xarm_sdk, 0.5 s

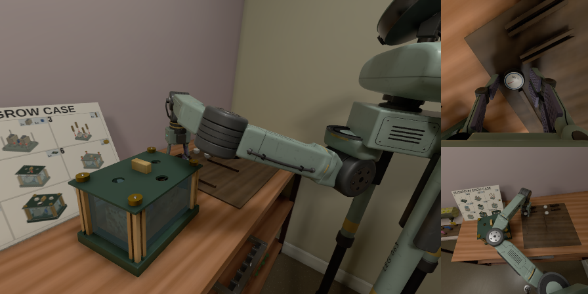R 768 -77 37, 0 0 -100, -67 -74 0, 54. Base. Camera 401 586 395, 27 -90 -34, -94 -32 11
arm.set_servo_cartesian([767.8, -76.5, 36.7, -180.0, 0.2, -42.4])
arm.set_gripper_position(385)
base.move(0.0, 0.0, 0.0)

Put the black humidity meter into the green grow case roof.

arm.set_servo_cartesian([767.7, -76.5, 37.3, -180.0, 0.2, -42.4])
arm.set_gripper_position(194)
base.move(-0.1, 0.1, 0.0)
